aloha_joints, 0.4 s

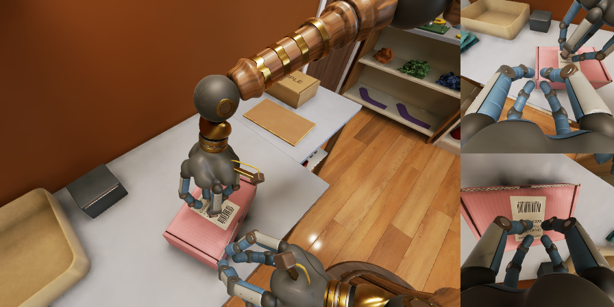R joints 3 82 -103 70 95 -63 9, 694 202 122, -5 25 -97, 55 81 18, 31, tips 0 -26 179, 24 0 179, 0 25 178, -25 0 179. L joints 76 -52 -42 140 13 -49 83, 550 277 155, 86 21 -47, 49 -60 63, 23, tips 0 22 179, 21 0 178, 0 -22 179, -22 0 179. Torso joints 405. Base. Camera 485 357 623, 42 -48 -77, -76 -64 -1
[1.327, -0.909, -0.727, 2.450, 0.228, -0.853, 1.443, 0.12, 0.000, 0.022, 0.179, 0.021, 0.000, 0.178, 0.000, -0.022, 0.179, -0.022, 0.000, 0.179, 0.052, 1.426, -1.804, 1.228, 1.661, -1.091, 0.154, 0.16, 0.000, -0.026, 0.179, 0.024, 0.000, 0.179, 0.000, 0.025, 0.178, -0.025, 0.000, 0.179, 0.405, 0.000, 0.000, 0.000]

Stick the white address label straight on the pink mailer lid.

[1.328, -0.909, -0.729, 2.451, 0.226, -0.855, 1.444, 0.12, 0.000, 0.022, 0.179, 0.021, 0.000, 0.178, 0.000, -0.022, 0.179, -0.022, 0.000, 0.179, -0.050, 1.502, -1.919, 1.267, 1.611, -1.206, 0.376, 0.16, 0.000, -0.025, 0.178, 0.024, 0.000, 0.179, 0.000, 0.025, 0.179, -0.025, 0.000, 0.179, 0.404, 0.000, 0.000, 0.000]
